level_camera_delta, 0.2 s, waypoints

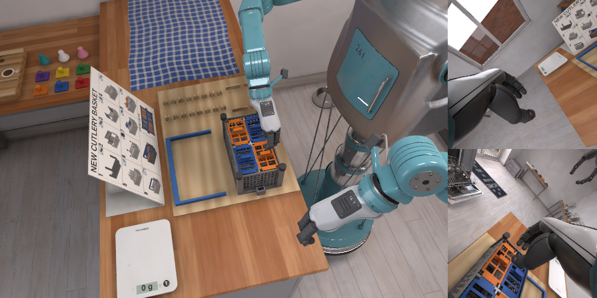R 90 827 592, -3 100 -3, 24 -2 -97, 22, tips 15 28 124, 21 65 125, 4 66 125. L 155 634 239, 0 100 0, 95 0 33, 40, tips 15 -19 124, 21 -74 125, 4 -74 125. Base. Camera 1027, -4 83 56, 100 5 0

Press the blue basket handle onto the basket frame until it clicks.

R500500500500500500501t500500500i500500500m500499500 L500500500500500500499t500500500i500500500m500500500 B503499505
